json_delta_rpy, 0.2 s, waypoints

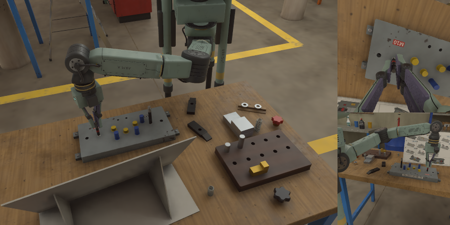R 629 -421 90, 0 0 -100, -51 86 0, 8. Base. Camera 1359 -197 731, -76 3 -65, 6 100 -2

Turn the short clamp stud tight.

{"arm": {"position": {"x": -0.4, "y": 3.6, "z": 0.0}, "rotation": {"roll": 0.0, "pitch": -0.1, "yaw": -31.1}, "grip": 0.00}, "base": {"forward": 0.0, "left": 0.2, "turn_left": 0.0}}
